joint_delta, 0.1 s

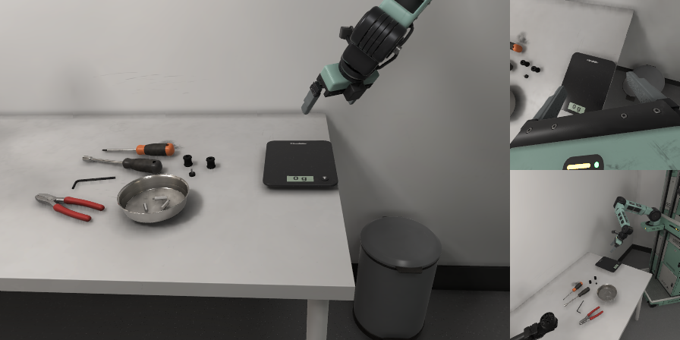R joints 12 65 70 113 70 -79 121, 732 111 168, 60 -16 -79, -27 -96 -1, 110. Torso joints 661. Camera 145 819 532, 67 -55 -51, -65 -76 -4

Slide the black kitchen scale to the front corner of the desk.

R473547464388515495505500
